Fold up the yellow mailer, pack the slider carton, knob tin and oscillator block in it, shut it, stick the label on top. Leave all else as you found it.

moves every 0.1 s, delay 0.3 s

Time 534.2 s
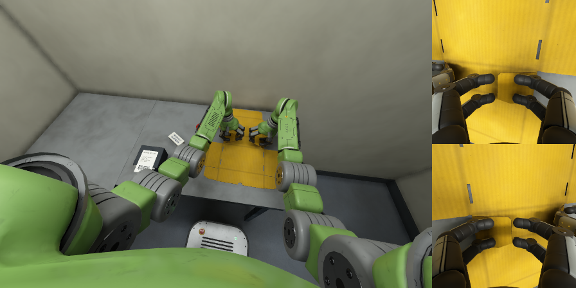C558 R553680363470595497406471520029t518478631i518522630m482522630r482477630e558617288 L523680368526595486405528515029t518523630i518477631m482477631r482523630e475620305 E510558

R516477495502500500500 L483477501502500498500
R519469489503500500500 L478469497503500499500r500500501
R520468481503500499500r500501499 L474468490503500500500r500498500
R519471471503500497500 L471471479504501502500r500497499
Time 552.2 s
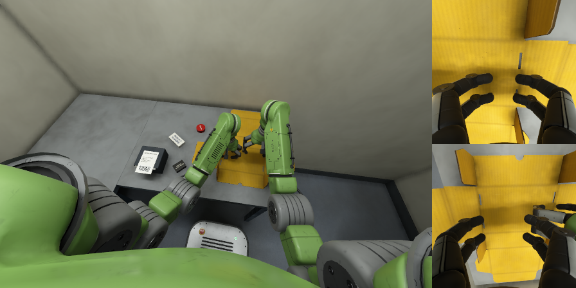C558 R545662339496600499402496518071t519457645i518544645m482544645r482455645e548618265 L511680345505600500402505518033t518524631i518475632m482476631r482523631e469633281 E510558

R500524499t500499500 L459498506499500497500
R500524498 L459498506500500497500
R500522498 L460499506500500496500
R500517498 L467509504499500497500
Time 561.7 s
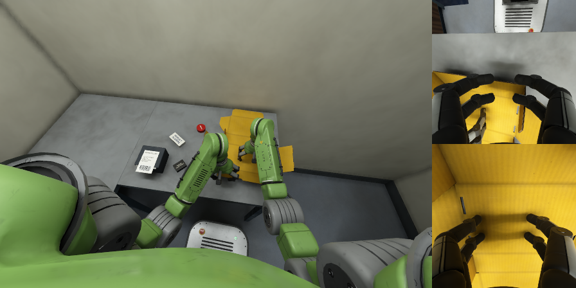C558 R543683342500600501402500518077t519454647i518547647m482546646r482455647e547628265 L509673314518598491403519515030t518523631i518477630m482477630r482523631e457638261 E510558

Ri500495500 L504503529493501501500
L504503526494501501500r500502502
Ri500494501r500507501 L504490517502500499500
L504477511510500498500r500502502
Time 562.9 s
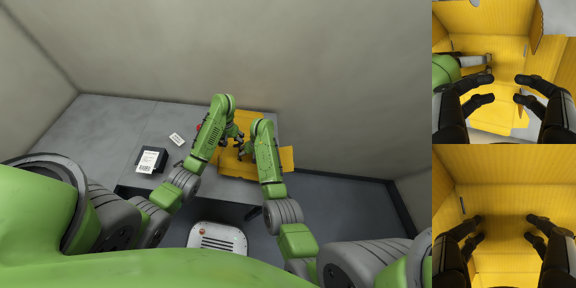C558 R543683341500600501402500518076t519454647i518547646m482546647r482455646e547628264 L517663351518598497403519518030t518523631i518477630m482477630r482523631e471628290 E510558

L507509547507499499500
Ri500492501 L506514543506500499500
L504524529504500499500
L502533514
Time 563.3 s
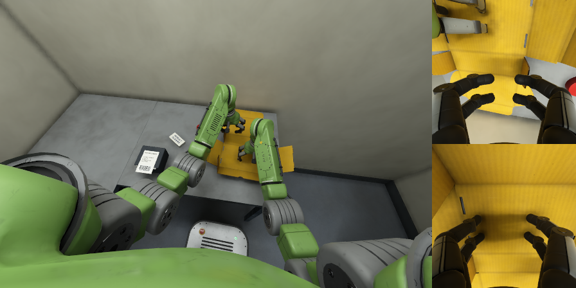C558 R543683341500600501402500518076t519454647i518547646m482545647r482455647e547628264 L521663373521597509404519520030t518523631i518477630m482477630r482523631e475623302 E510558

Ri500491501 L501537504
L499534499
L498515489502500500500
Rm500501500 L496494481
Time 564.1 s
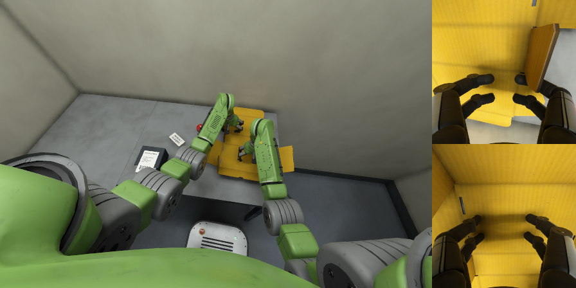C558 R543683341500600501402500518074t519454647i518545647m482545647r482455647e547628263 L522679385522596517404518522031t518524631i518477630m482477630r482523631e476623305 E510558

Ri500496501 L496491471505500499500
Rm500499500r500505501 L496495469507500499500
Ri500497501 L495500468508499498500
Rm500499499 L495506468509499498500
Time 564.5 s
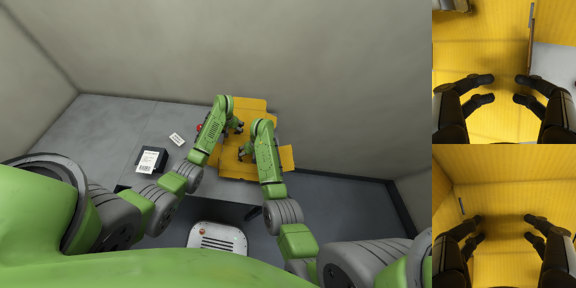C558 R543683341500600500402500517072t519454647i518543647m482546647r482456646e547628264 L520671377523594523404518523030t518523631i518477630m482477630r482523631e473629295 E510558

Ri500498501r500504501 L495513468510499498500t501500501r500501501
Ri500499501 L495517471509499498500
Rm500500501 L496516482505499498500t501502502r500503502
Ri500499501r500503501 L499512494
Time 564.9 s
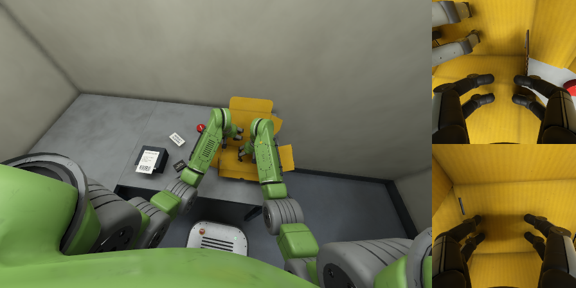C558 R543683341500600501402500517073t519454647i518543647m482546647r482456646e547628265 L518667365526590536405517526028t518522629i518477630m482477630r482521629e467638280 E510558

Ri500500501 L500510499499500499500t500504503r500504502
L500509500t500505504
R501509497t500502499i500497497m500497498r500505497
R503501497t500507493i500492489m500492491r500509489 Lt500505505
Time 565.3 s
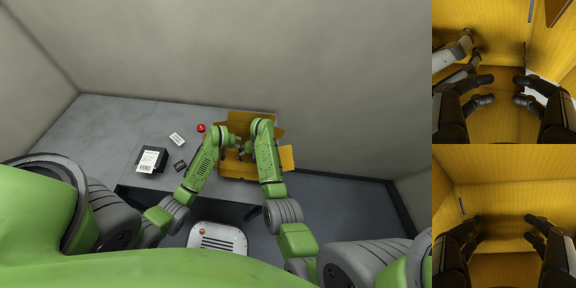C558 R543683342500600501402500517073t519454647i518543647m482545646r482456646e547628265 L517669358527585546405515527027t519520628i518477630m482477630r482522630e461642269 E510558

R505490496499499500500t500511487i500488484m500488486r500512484 Lt500506505
R506479497500498500500t500512485i500490487m500488486r500510487 Lt500506506
R506476495t500510490i500490493m500489491r500509493 Lt500507506
R506477493t500506495i500491498m500489496r500508498 Lt500507506
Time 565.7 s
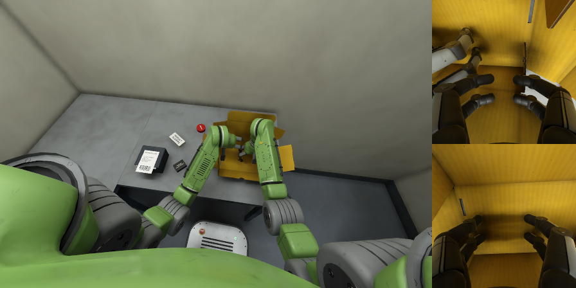C558 R543683341500600500402500517071t519455646i518542645m482545646r482458645e547628264 L517669357526585545405515527027t519520628i518477630m482477630r482524631e461642268 E510558

R507479492i500495500m500497499r500505500 Lt500508506r500499500
R508479491t500503500i500496500m500495500r500504500 Lr500499499
R508480489t500506500 Lr500498499
R506482485499500501500t500506498i500488496m500487496r500511496
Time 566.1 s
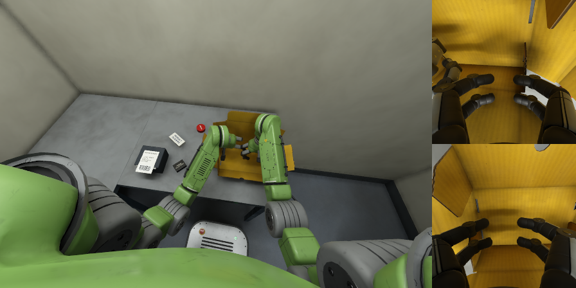C558 R546675339500600500401499516043t519470631i518528631m482529631r482472631e548625262 L517669357526585545405515526028t518521629i518477630m482477630r482525631e461642268 E510558

R504486481499500503500t500502500i500499500m500499500r500501500 Lt500508506
R502492476498500504500t500502499i500495498m500495498r500505498 Lt500509506
R499497472498500505500t500500501i500505502m500505502r500495502
R498500470499500506500i500504501
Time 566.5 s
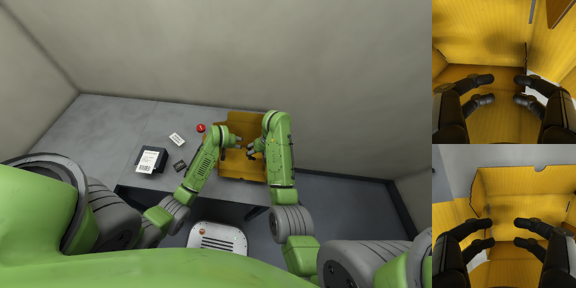C558 R549666334499600500401499516032t519475631i518523631m482524631r482477631e549621258 L517669357526585545405515526028t518522630i518477630m482477630r482523631e461642268 E510558

R498501470499500507500
R498500470498500506500 Lt500509505
R498501471498500506500
R498506476498500505500
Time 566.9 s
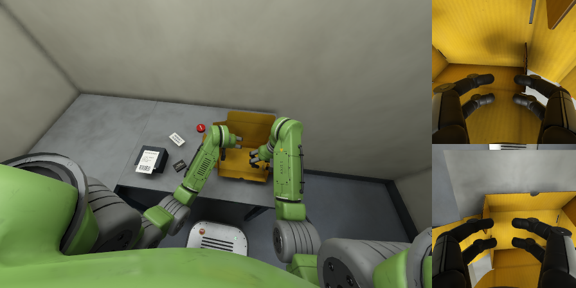C558 R549662320491600500402491516028t519477630i518521630m482521630r482479630e549621247 L517669357526585545405515526029t518522631i518477630m482477630r482523631e461642269 E510558

R498512482498500504500
R499517491
R500519500 L498511500
R501514512499500500500
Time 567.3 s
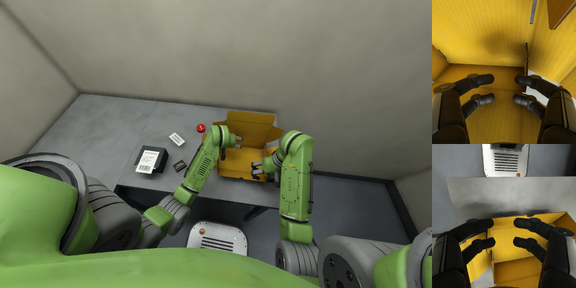C558 R548663307482598498403483516030t519477630i518523630m482523631r482477631e548622236 L517669357526585545405515527030t518524631i518477630m482477630r482523631e461642269 E510558

R502507522498500500500 Lt501507504
R503502527496500501500 Lt501506504
R504499528494500501500
R504503527493500501500
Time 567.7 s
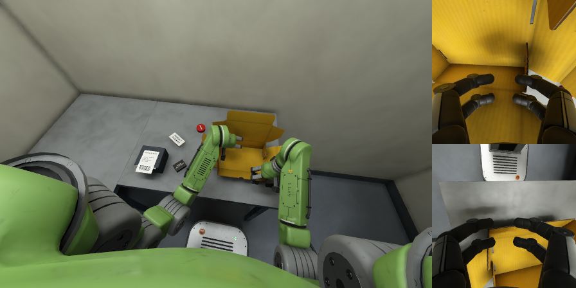C558 R548670307480598497403481516030t519477630i518523630m482523631r482477631e548625235 L517669357526585545405515527031t518524631i518477630m482477630r482523631e461642269 E510558

R504506527493500501500r500496503
R503510526494500501500r500495504 Lt500505504
R503512523495500501500r500494505
R502509513r500493505
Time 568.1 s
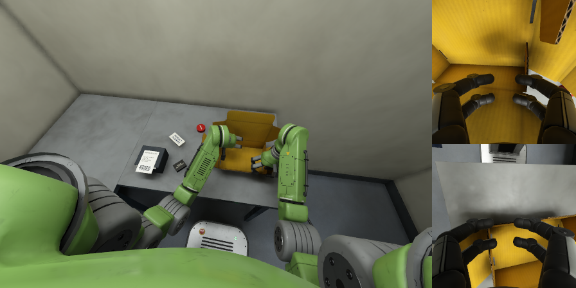C558 R550669318479597490403481518030t519477630i518523630m482523631r482481628e551622251 L517669358526585546405515527031t519524631i518477630m482477630r482523631e461642269 E510558

Rr500492507
R500508502499499501500r500491507 Lt500504503
Rr500490507
R500508502t499499501r500489507 Lt501503502
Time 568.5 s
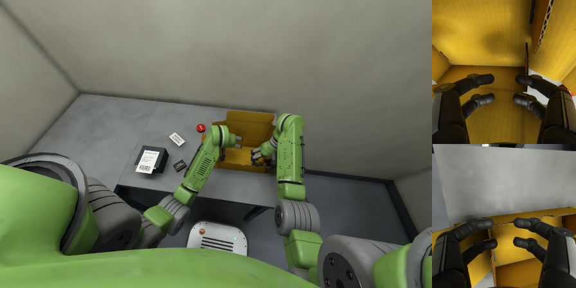C558 R552671327479596483404482520029t519477630i518523630m482523631r482481627e553620263 L517669358526585546405515527031t518525632i518477630m482477630r482523631e461642269 E510558

Rr500488508 L499512500497499499500
Rt499500501r500487508 L497513500488499499500t501502502
R500509503r500487508 L495515499478498498500t501502502
R501510504r500486508 L495516499473498498500
R501511504t500501501 L495514500473499498500
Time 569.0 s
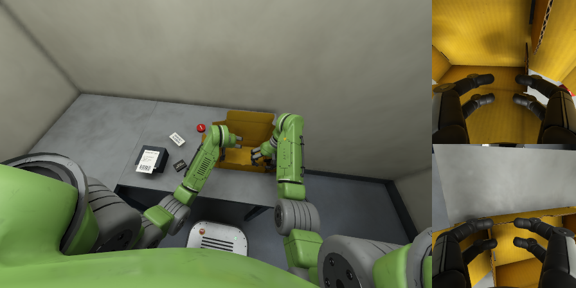C558 R552671327479596484404482520030t519477630i518523630m482523631r482481628e553620263 L517669358526585546405515527031t518524632i518477630m482477630r482523631e462642270 E510558

Rr500485508 L495509497474500500500t500505503
Rr500484508 L497506492475502502500r500501501
L498505487476504502500r500504503
Rr500483508 L498506485478505502500t499499498r500505504
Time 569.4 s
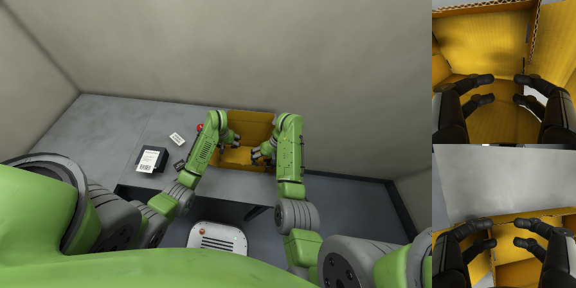C558 R552671328479597484404483520030t518476631i518523630m482523631r482480629e553620264 L515672356526595515404523518029t519522631i518477630m482477630r482522630e466637283 E510558

Rr500482508 L498508484482504502500t499497498r500507505
L498510485487504502500t500497498
Rt499502500r500481508 L499512489497503500500t500498499r500509506e497503492
Rr500480508 L499510496507501497500r500509506e492511480
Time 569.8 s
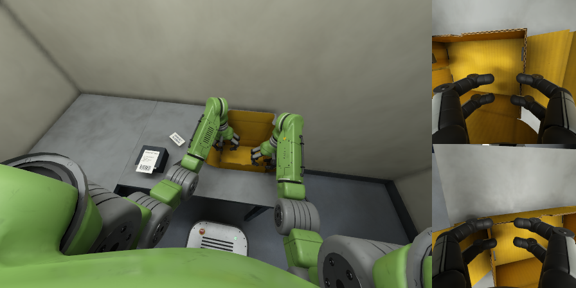C558 R552671328480597484403483520031t519476631i518523630m482523631r482480629e553620264 L514671350522596482404525515033t519526633i518477630m482477630r482519627e470629294 E510558

L499510499512500496500r500509506
R501509503r500479509 L500511499511500496500r500509504
R501499503t500503500e501491502 L501511499506500497500r500507504e494512487
R502486505500499503500r500479508 Lt500503504
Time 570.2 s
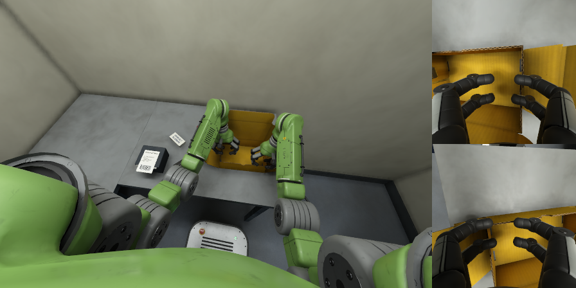C558 R552671328480597484403483520031t518476631i518523630m482523631r482480629e553620264 L513672346521596480405524518029t518522629i518477630m482477630r482521630e469629291 E510558

R507475511504499503500 Lt500504505r500506502
R510467517509500502500t500500499r500498499 Lt500505506
R512464521513499502500t500499499r500513494 Lt500506506
R511468522513499502500r500516493 Lt500507506r500508504
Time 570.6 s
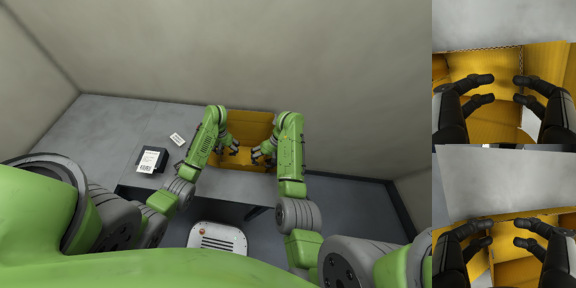C558 R552669328479596483403482519030t518477631i518523630m482523631r482472635e554617264 L513673345524597491406525521027t518520627i518477630m482477630r482523632e467634285 E510558

R506480515508500501500t500499500r500513495
R501493506503500500500r500506497 Lt500508506
Rr500503499 Lt500509506
hold
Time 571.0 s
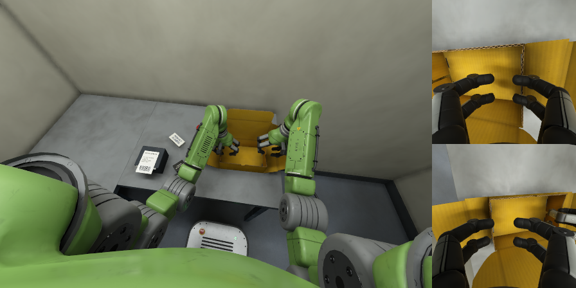C558 R556655335476597498404477514029t518478630i518523630m482523631r482468635e555614265 L513673345523597492405524521027t518520629i518477630m482477630r482523630e466634284 E510558

Lt501510507
hold
R499501500 Lt501511507
Lt500511506
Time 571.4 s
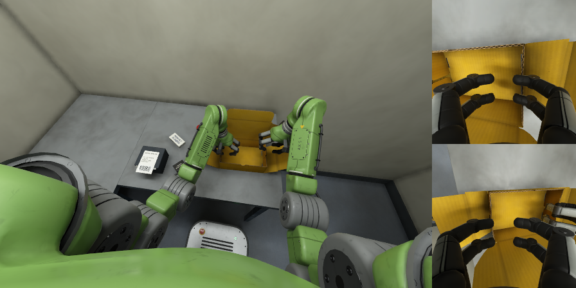C558 R557652338476597503404476513030t518477630i518523630m482523631r482477631e555614265 L513673345523597491405524521027t518520629i518477630m482477630r482523631e466633284 E510558

Lt500511506
Lr500506504
Lt500511506
hold
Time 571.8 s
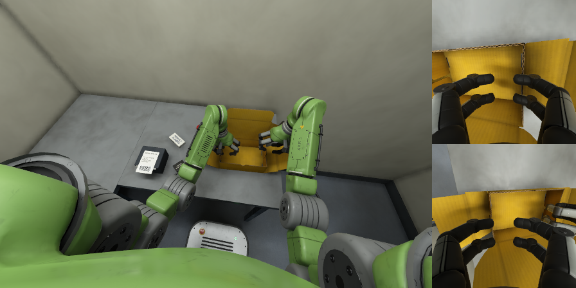C558 R557652338476597503404476513030t518477630i518523630m482523631r482477631e555614265 L513673345523597491405524521028t519521630i518477630m482477630r482523631e466633284 E510558

R510504501500500502500 Lt500512506r500505503
R531510500501499504500
R545513499501499506500
R549514498501500506500
R550515498501500506500
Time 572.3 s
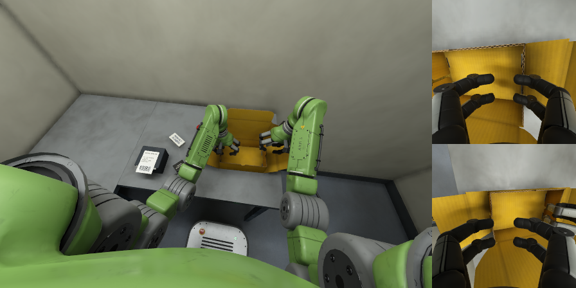C558 R559653338475597503404475513030t518477630i518523630m482523631r482477631e556614265 L513672345523597491405524521029t519522630i518477630m482477630r482524631e466633284 E510558

R549514499501499506500 Lt500512506r500504502
R548515499501499506500 Lt500512506
R547518499501500506500 Lt499512507
R537526499501500506500e528489510 Le496506496
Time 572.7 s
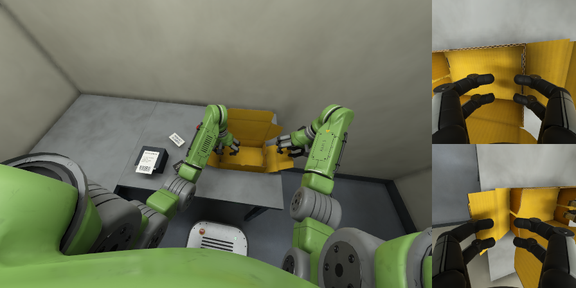C558 R580659337465594504407465512030t518477630i518523630m482523631r482477631e565614268 L513672345523597491405524521029t519522630i518477630m482477630r482524631e466633284 E510558

R521539499501500507500 Lt499513507
R503539500502501507500 Lr500504502
R488527502501501505500 Lt500510506
R477510503501500502500 Lr500504503
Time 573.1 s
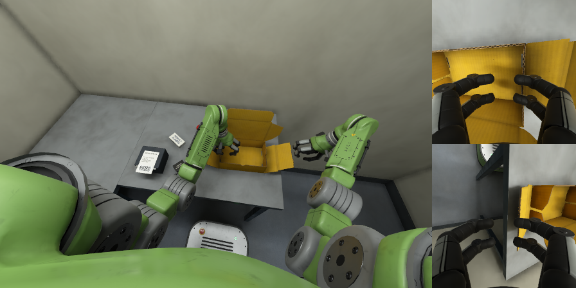C558 R599668336455589505411455510030t518477630i518523630m482523631r482477631e579611273 L513673345523597491405524521031t518524631i518477630m482477630r482523631e466634284 E510558

R471494503501500500500 Lt500509506
R468486503500500499500 Lt501509506
R468485503500500498500
R467486503500500498500 Lt501509506
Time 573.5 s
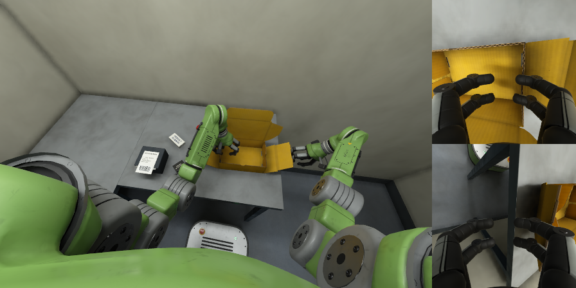C558 R596679336447585506416447510030t518477630i518523630m482523631r482477631e580615274 L512673345523597491405524521032t518525631i518477630m482477630r482523630e465634284 E510558

R467486504499500498500
R467488504499500497500 Lt500508506r500506503
R467491504499500496500
R465496503499500496500 Lt500507505
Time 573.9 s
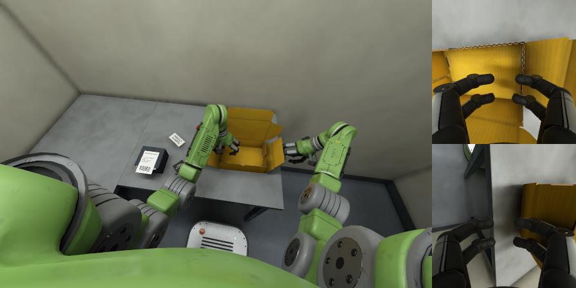C558 R583673338450586507414449510030t518477630i518523630m482523631r482477631e571618270 L513673345523597492405524521031t518525631i518477630m482477630r482522630e466634284 E510558

R465500503500500494500 Lr500507503
R468506503499500491500m500501500
R474511503498500488500 Lt500506505
R482514503503500485500e483507488 Le496506495
